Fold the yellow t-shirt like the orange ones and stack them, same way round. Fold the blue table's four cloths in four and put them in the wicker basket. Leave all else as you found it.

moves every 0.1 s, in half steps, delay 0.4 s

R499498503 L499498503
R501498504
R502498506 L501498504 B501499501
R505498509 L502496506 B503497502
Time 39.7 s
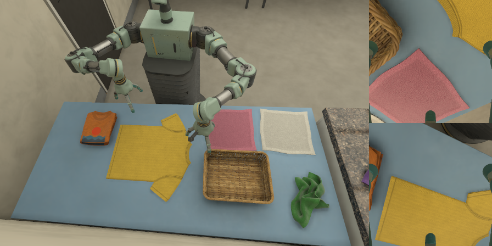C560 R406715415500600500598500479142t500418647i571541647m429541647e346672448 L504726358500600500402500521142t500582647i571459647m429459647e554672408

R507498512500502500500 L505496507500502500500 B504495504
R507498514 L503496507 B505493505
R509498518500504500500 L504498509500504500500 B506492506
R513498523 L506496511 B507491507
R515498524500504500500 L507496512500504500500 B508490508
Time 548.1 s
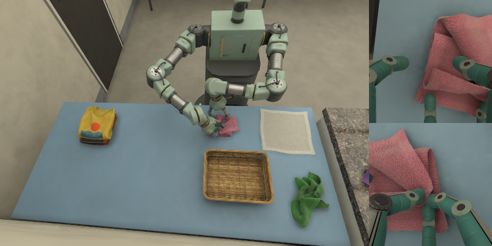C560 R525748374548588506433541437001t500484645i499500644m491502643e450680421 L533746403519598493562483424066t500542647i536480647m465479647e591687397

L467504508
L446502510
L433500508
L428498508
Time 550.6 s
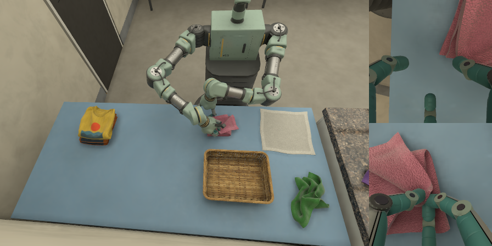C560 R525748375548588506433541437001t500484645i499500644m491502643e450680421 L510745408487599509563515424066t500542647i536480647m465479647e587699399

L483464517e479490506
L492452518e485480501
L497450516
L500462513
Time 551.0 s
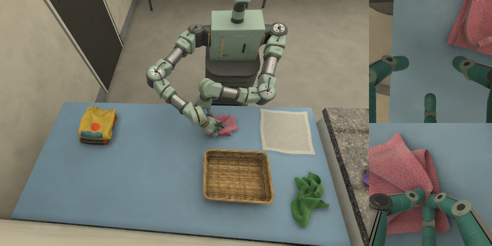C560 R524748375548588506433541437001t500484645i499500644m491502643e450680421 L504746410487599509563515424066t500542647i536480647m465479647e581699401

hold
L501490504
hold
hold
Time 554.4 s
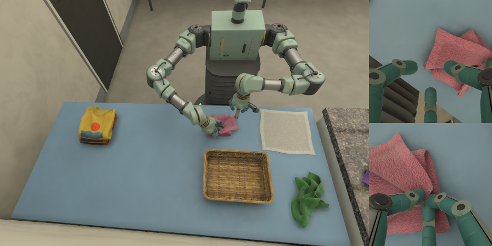C560 R525748374548588506433541437001t500484645i499500644m491502643e450680421 L554730393500600501464501407042t500529647i525486647m475486646e624674396

L509516467500528500500
L507514472500522500500
L504508482500514500500
L504504492
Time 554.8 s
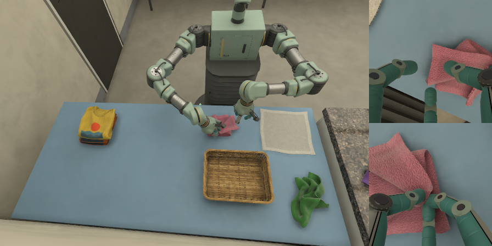C560 R525748374548588506433541437001t500484645i499500644m491502643e450680421 L557734386500600501445500416042t500529647i525486647m475486646e627674396

hold
hold
hold
hold
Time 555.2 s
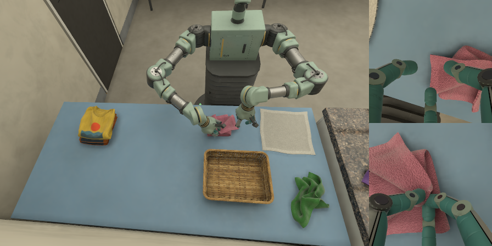C560 R525748374548588506433541437001t500484645i499500644m491502643e450680421 L558736382500600501436501423042t500529647i525486647m475486646e627675396

hold
L499496503
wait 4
L496510501498496501500t500497499i496502499m503502499
L492522501498492501500t500487495i484509493m515509494
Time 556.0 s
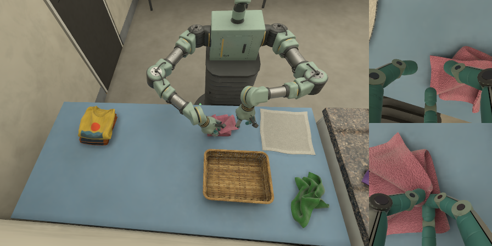C560 R525748374548588506433541437001t500484645i499500644m491502643e450680421 L558736382500600501435501424042t500529647i525486647m475486646e627675396

L488538502498486501500t500496499i496502499m504502499
L485546501499482498500t500487495i485509493m515508493
L488550502499482498500t500505502i507496503m494496503
L490550502499484498500t500505502
L494546502498488501500
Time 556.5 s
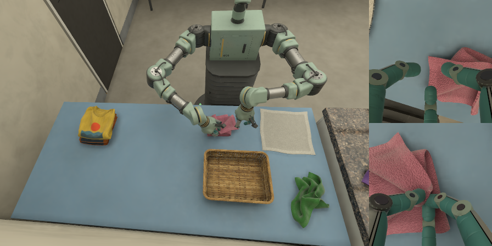C560 R525748375548588506433541437001t500484645i499500644m491502643e450680421 L557738382500600500437500422025t500522644i517490644m482490644e626676396

L499542503m496498502
L501534502t500501501
L501526502
L501516502
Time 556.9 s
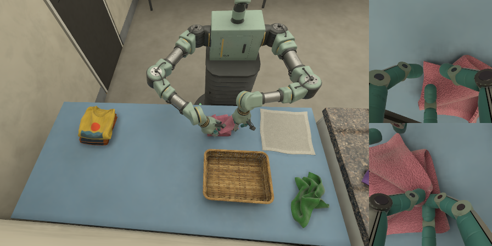C560 R525748374548588506433541437001t500484645i499500644m491502643e450680421 L555746382501600500445500417030t500524646i519489645m480489645e624681395

Li500500501
hold
hold
hold
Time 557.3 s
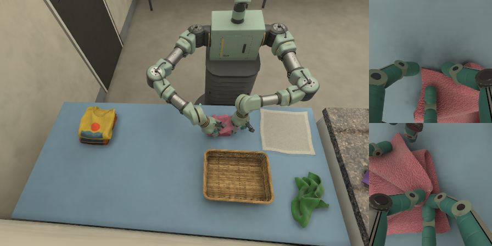C560 R525748375548588506433541437001t500484645i499500644m491502643e450680421 L555752381500600499447500415035t500526647i522487646m478487647e623686395

hold
L501500502
L501504502
L501506502
L501506502
L501506502
L503506503m500499500
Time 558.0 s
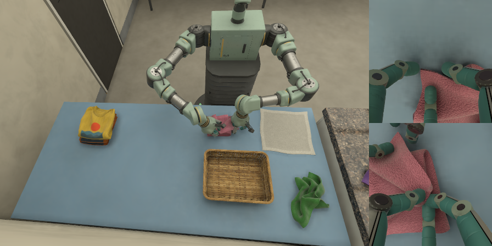C560 R525748374548588506433541437001t500484645i499500644m491502643e450680421 L555753382500600499447500415035t500526647i522487647m478488647e623686396

L503506503
hold
L503504501
hold
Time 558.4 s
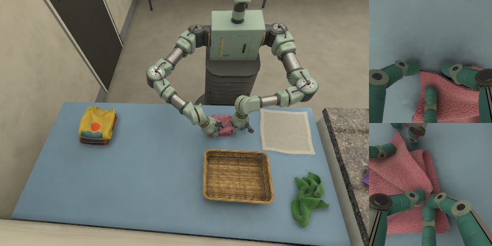C560 R525748375548588506433541437001t500484645i499500644m491502643e450680421 L555754382500600499447500415035t500526647i522487647m478488646e623687396

Lm499498502
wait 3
Lt500494500i495503500m503501501
Lm504502501
Lt500494500i495503500
L503502501t500494500i495503500m504502501
Lt500494500i495503500m504502501
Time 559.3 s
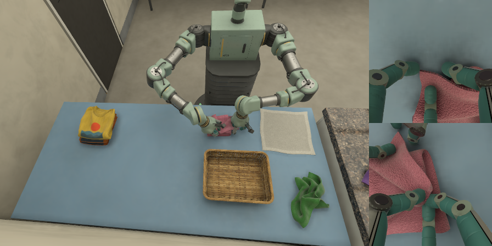C560 R525748375548588506433541437001t500484645i499500644m491502643e450680421 L555754382500600500447500415034t500526647i522487647m479488646e623688396

Lt500494500i495503500
L503504501t500494499i494503499m504502500
Lt500494500i494503500m504503500
Lt500495500i495503500m504502500
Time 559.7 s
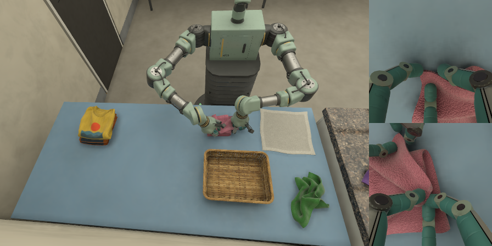C560 R525748375548588506433541437001t500484645i499500644m491502643e450680421 L555754382500600500447500415023t500519647i517490647m483490646e623688396

Lt500495500i495503500m504502501
Lt500494499i494504499m499500500
Lt500493499i494504499
Lt500496499i494504499
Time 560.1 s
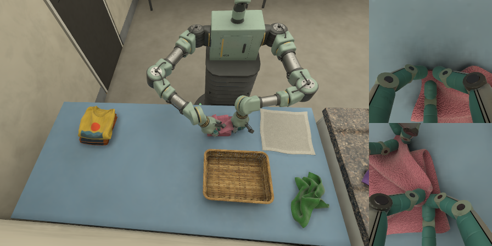C560 R525748375548588506433541437001t500484645i499500644m491502643e450680421 L555754382500600500447500415010t500511647i511494647m487493646e623687396

L503502503t500499499i493504499
Lt500486492i484510488m514509492
L501504504t500475483i472517474m528516480
Lt500466475i465522460m536521468
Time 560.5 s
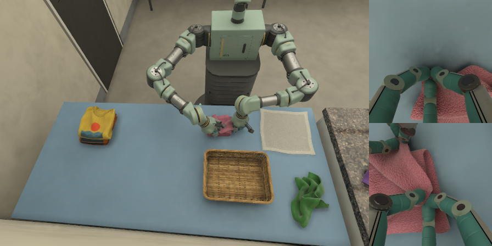C560 R525748375548588506433541437001t500484645i499500644m491502643e450680421 L555754381500600499447499415004t500508648i507496648m489493646e623687396

Li467522462m533519469
Lt500468476
hold
L503504501
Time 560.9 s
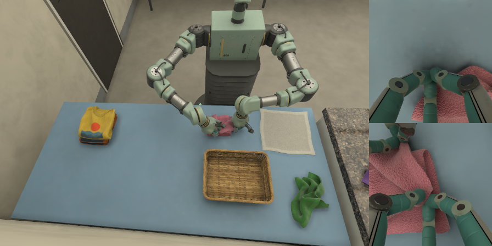C560 R525748375548588506433541437001t500484645i499500644m491502643e450680421 L555754382500600499447499415000t500507647i501496646m491495645e623687396

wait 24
L501490502t500469476m532519470
L503484503t500479484i477517475m524514480
L503472501t500504496i502502494m502502496
L503466501t500524501i524490500m482487503
L504460499t500522501i527488501m479485504
L504460499t500522502i523489503m482487504
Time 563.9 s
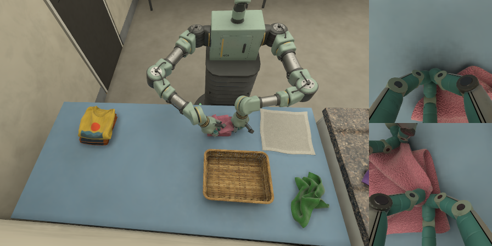C560 R525748375548588506433541437001t500484645i499500644m491502643e450680421 L555754381500600499447499415000t500506646i501496646m492494644e623688396

L504470499t500511501m490493502
hold
hold
hold
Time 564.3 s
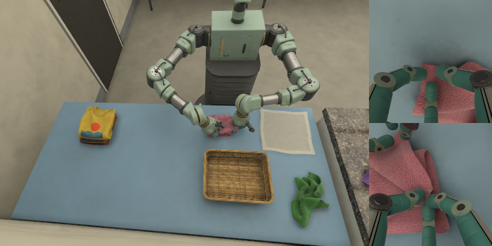C560 R525748374548588506433541437001t500484645i499500644m491502643e450680421 L555750381500600499447500415026t500522646i516489645m481490645e624684395

hold
hold
hold
hold
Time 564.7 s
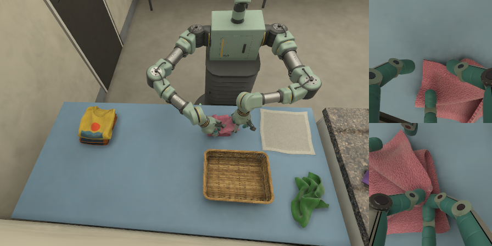C560 R525748374548588506433541437001t500484645i499500644m491502643e450680421 L555746381500600499447499415050t500533647i528484646m471483647e624682395

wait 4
L501498502
hold
hold
L501498502506496504500t500505500i505497500m496498500
L503498501514492508500
L503498503520486514500
L503498503526482518500i502499500m498499500
L503498503532478522500
L501500504534476523500
L500502504531478520500
L500506506523482517500
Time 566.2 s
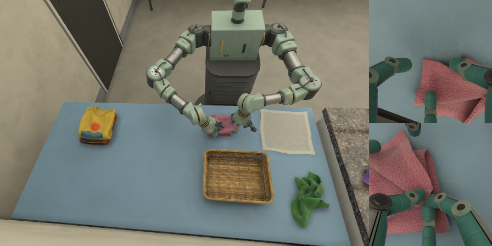C560 R525748375548588506433541437001t500484645i499500644m491502643e450680421 L555747381498600503449502414058t500537647i532481646m468482647e625684396

L498514507
L497522510507494506500
L496526508
L496526508
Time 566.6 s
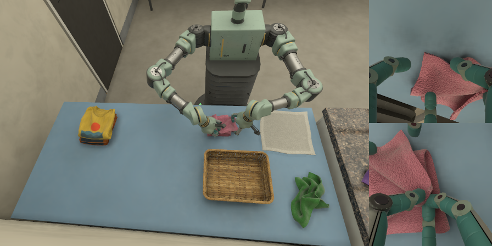C560 R525748374548588506433541437001t500484645i499500644m491502643e450680421 L555747382484596521459513409060t500538647i533481646m467481647e629690397

L498518505
hold
hold
hold
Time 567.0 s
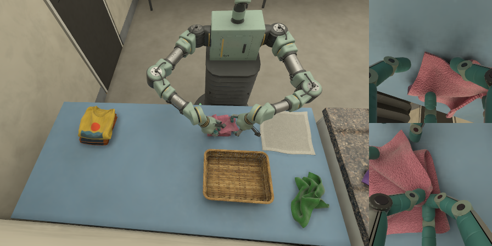C560 R525748375548588506433541437001t500484645i499500644m491502643e450680421 L554750383478594526463517409060t500538647i533481646m467481647e631694398

hold
L501498502
L501500502
L501502502
L501504502
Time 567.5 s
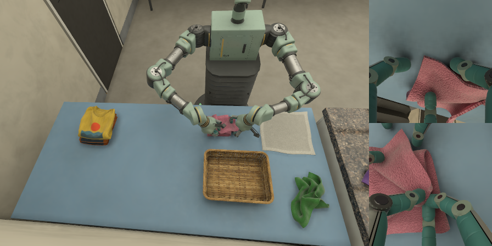C560 R525748374548588506433541437001t500484645i499500644m491502643e450680421 L554752383478594526463517409060t500538647i533481646m467481647e631696398

L501504502
L501504504
hold
L501504504
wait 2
Lt500501500
Lt500495500i496503501m504502500
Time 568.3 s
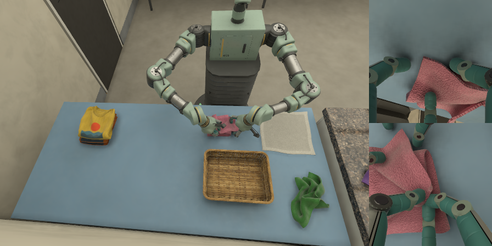C560 R525748375548588506433541437001t500484645i499500644m491502643e450680421 L554753383478594526463516408059t500537647i533481646m467481647e631696398

L501506504
Lm504503500
Lt500495500i496503500m504503500
Lt500495500i496503500m504503500
Li496503500m505502500
Lt500496500i496503500m505502500
Lt500496500i497503500m505502500
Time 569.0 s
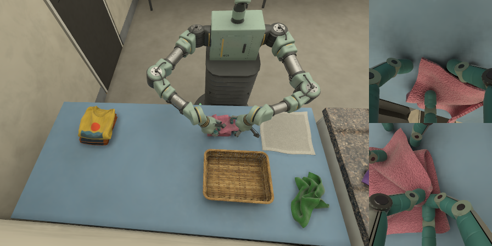C560 R525748375548588506433541437001t500484645i499500644m491502643e450680421 L554753383478594526463517408051t500533646i529482647m471483647e630696398

L501502504t500496500i497503500m504503500
Lt500496500i497503500m504503500
Lt500496501i497503501m504503500
Li497502501m505503500
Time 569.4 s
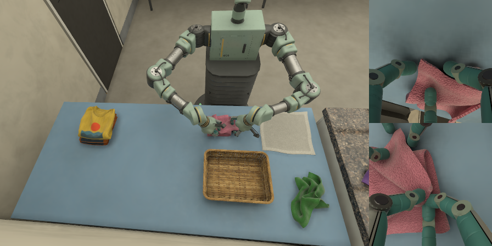C560 R525748374548588506433541437001t500484645i499500644m491502643e450680421 L554753383478594526463517408040t500528646i524485646m475486647e630696398

Lt500496500i496503500m505502500
Lt500495500i495503500m505503500
Lt500495500i495503500m505503500
Lt500496500i496503500m505503500
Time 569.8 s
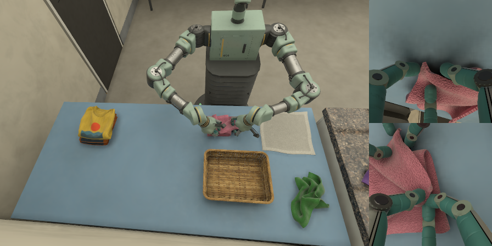C560 R525748375548588506433541437001t500484645i499500644m491502643e450680421 L554753383478594526463517408030t500523646i520488646m480489647e630697398

Lt500496500i496503500m505503500
Lt500495500i495503500m505503499
Lm506503499
Lt500495500i495503500m506503499
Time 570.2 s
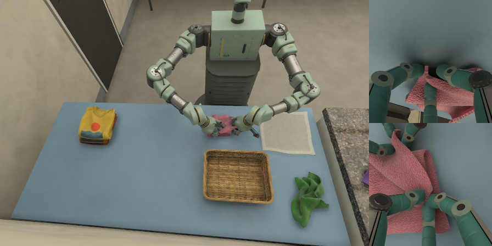C560 R525748374548588506433541437001t500484645i499500644m491502643e450680421 L554754383478594526463517409019t500517646i515491647m485492647e630697398

Lt500495500i495503500
Lt500495499i495503499m506503499
Lt500495499i494504499m507504499
Lt500498499m503502499
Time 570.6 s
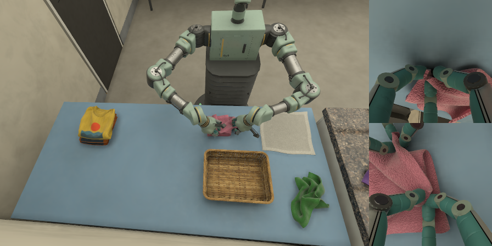C560 R525748375548588506433541437001t500484645i499500644m491502643e450680421 L554754383478594526463517409008t500512647i511494647m490494647e630697398

Lt500485492i482511488m518511488
Lt500473483i469519473m531519472
Lt500465475i461523459m539523459
hold
hold
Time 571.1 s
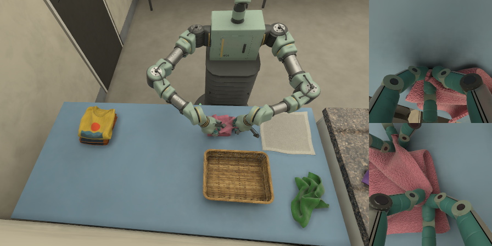C560 R525748375548588506433541437001t500484645i499500644m491502643e450680421 L554753383478594526463517409005t500511648i508495649m492494649e630697398

Li462523461
Lt500469478i464522464m536522464
L501500502t500474483i469519473m531519473
Lt500480488i476515481m525515481
Lt500482491i479513485m522514485
Lt500480489i476515482m524515482
L501502502t500477486i473517478m528517478
Lt500474483i469519473m531519473
Lt500472481i467520469m534521469
Lt500469478i464522464m536522464
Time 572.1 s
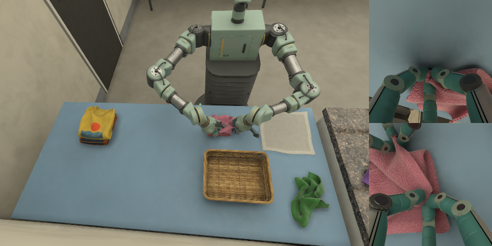C560 R525748375548588506433541437001t500484645i499500644m491502643e450680421 L554754383478594526463517409002t500509647i507495648m493494648e630697398

L501504502t500467476i462523461m539523460
hold
hold
hold
hold
L503506503
Lm538524460
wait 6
L501498504499498496500
L501490504495494493500
L500480504494488489500
L498472505492486490500
L495464508491484488500t500472481i466521469m534521469
L493462509489482487500t500477486i472517477m528518477
L492460512487480483500t500483491i479513485m521514485
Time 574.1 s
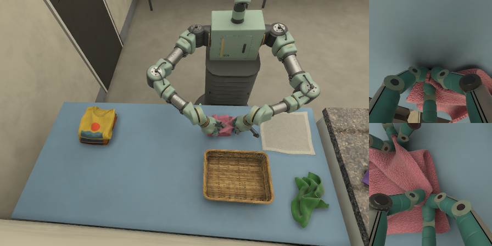C560 R525748375548588506433541437001t500484645i499500644m491502643e450680421 L554754383479594525464517408002t500509647i507495648m493494648e630697398

L489460511487478483500
L488462513487474482500t500482490
L486464514485470482500m522514484
L482466520483464483500
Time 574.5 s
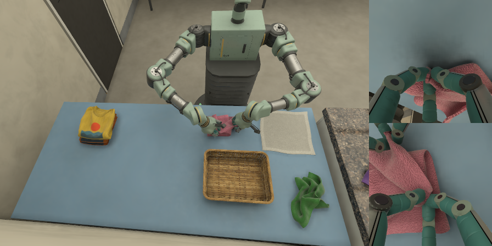C560 R525748375548588506433541437001t500484645i499500644m491502643e450680421 L553749384483597519473514405002t500509647i507495648m493494648e629693397

L479466523483460483500
L474468527481456484500
L471470530480456482500
L467476532480456482500
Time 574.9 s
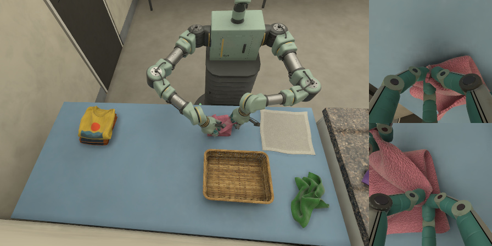C560 R525748374548588506433541437001t500484645i499500644m491502643e450680421 L551744385490599510487509401002t500510647i507495648m493494648e625687396

L465480532480456482500
L467486532483456483500
L466492530484456485500
L470498528485458484500
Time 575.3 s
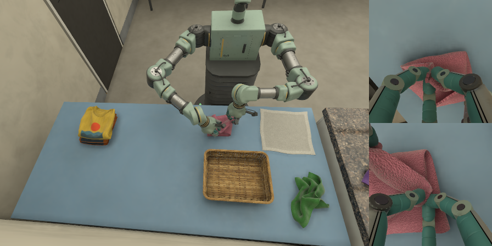C560 R525748375548588506433541437001t500484645i499500644m491502643e450680421 L548739388499600499511499401002t500510647i508495648m493494648e618682395

L469502526488460485500
L471502526488462485500
L472504523489466487500
L476506522491468488500
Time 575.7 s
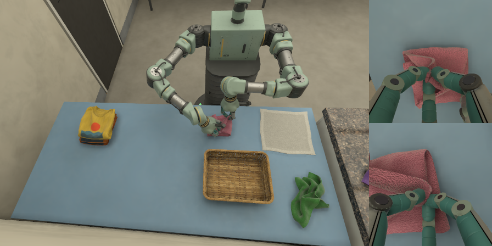C560 R525748375548588506433541437001t500484645i499500644m491502643e450680421 L543737393510599490533487407002t500510647i508495648m494494648e607677395

L478508521492472490500
L481510518493474492500t500480489i476514483m522516483
L485508516493480492500t500477486i472516478m525518478
L490504512496486495500t500474483i469518474m528520474
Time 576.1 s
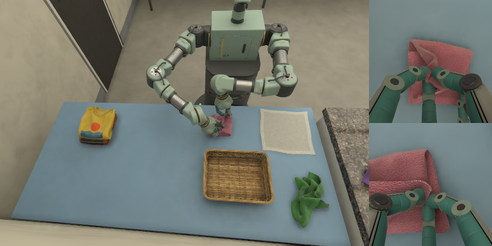C560 R525748375548588506434541437001t500484645i499500644m491502643e450680421 L538737396521597486551477417002t500510648i508496648m494494648e595676396

Lt500472481i466519470m531521470
L500498504t500469478i463521465m534523466
Lt500467475i461522460m536524461
hold
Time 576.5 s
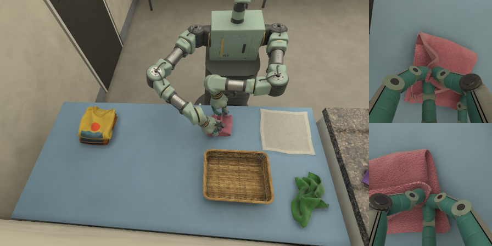C560 R525748375548588506434541437001t500484645i499500644m491502643e450680421 L535739399528595486561471427002t500510648i508496648m495494648e587676398

hold
L501506504499500498500
L501514502499498496500
Ri469482466 L496524501498498494500
L492526501497496493500
L486528503496496489500
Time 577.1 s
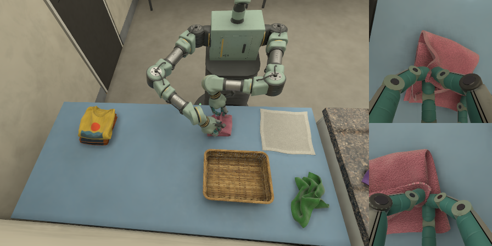C560 R525748375548588506434541437001t500484645i499500644m491502643e450680421 L534740400530594486563469429001t500509647i508496648m495494647e585676398

L482526504495494487500t500469478i463521464m534523465
L477524507495494487500t500474483i469518473m528520474
L473518508495492487500t500480488i475514481m522517482
L471512509496494489500t500483491i478512485m519515486
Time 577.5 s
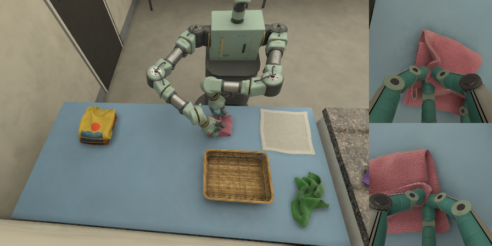C560 R525748375548588506434541437001t500484645i499500644m491502643e450680421 L533742399532594485563467430001t500509647i508496647m495494647e583678399

L471506509t500482490m519515485
L475502507
L479500506501500497500
L487498505t500480488i476513482m521516483
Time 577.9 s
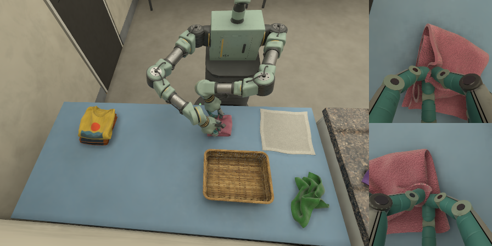C560 R524748375548588506433541437001t500484645i499500644m491502643e450680421 L530747400540590484563461433002t500509647i508496648m495493647e575680402

Lt500477486i472515478m525518479
Lt500474484i469517474m528520475
Lt500471481i466519470m531521471
Lt500469478i464521465m533523466
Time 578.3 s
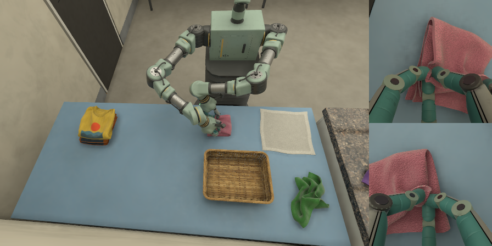C560 R524748375548588506434541437001t500484645i499500644m491502643e450680421 L525748401543589484563458435002t500510648i508496648m495494647e568680405

Lt500467475i461522460m536524461
R502498499t500524485i473484471m527487478
R500498496t500508495i493496490m510497493
R502496493t500489501i520511501m488510502
R501496491t500482502i529516503m480514504
R504496492t500480503i532518503m477514505
R504498492t500488502i520511502m485509503 Lt500472481i466520469m531522470
